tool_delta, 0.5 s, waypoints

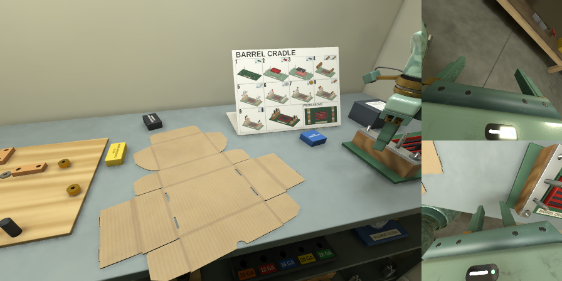R 412 263 378, 0 100 0, 78 0 62, 34. L -286 850 -420, 29 51 -81, -82 -31 -48, 110. Base. Head -14 34. Camera 1234, 0 56 83, 100 0 0

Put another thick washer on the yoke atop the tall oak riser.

R501498499500500500500 L500501500500500500500 B523589613
